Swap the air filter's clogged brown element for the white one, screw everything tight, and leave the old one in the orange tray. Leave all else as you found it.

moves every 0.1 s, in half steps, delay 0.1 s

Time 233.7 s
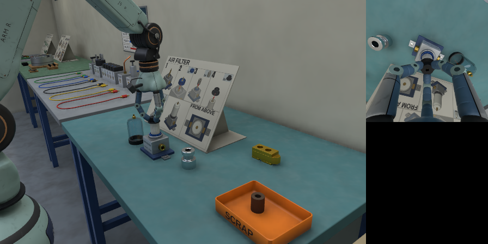C520 R475576474500600500462500592020t500483647i516509646m485509646e427463421

R500498500501608502500
R501498502500608500500
R499498503500608500500
R501498502500606500500
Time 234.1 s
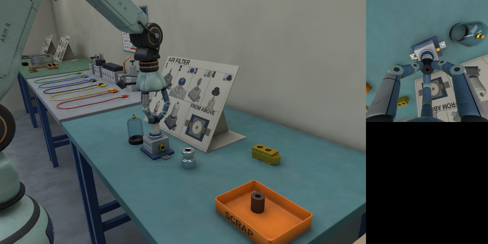C520 R474576474499600500533501595020t500483647i516509646m485509646e427463421

R501498502500608500500
R501498502500606500500
R501498502500608500500
R501498502500608500500
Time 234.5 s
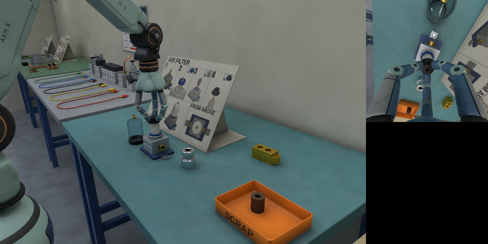C520 R474576474499600499595501532020t500483647i516509646m484509646e427463421

R501498502502608499500
R503498501502602499500
R503498501500576500500
R503498501500550500500
